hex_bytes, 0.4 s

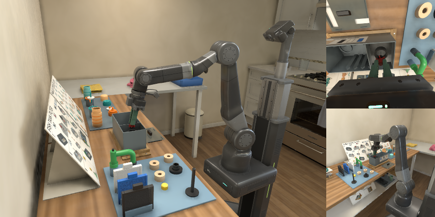R -133 423 988, -21 97 -10, 41 0 -91, 12. Base. Camera 573, 1 34 94, 100 -3 0

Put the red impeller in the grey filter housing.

818816838800800800FFF800800800
